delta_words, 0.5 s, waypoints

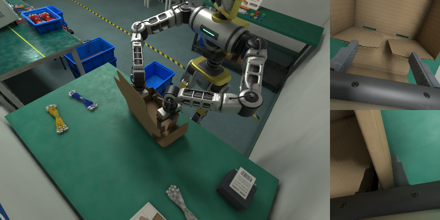R -85 764 641, 0 100 0, -62 0 79, 22. L 71 683 444, 0 100 0, 78 0 63, 89. Base. Camera 787, 7 79 61, 100 -9 0

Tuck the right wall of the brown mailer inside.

R down 4 near 1 ccw 1 close 14 L left 1 down 3 ccw 1 open 1 B500500500
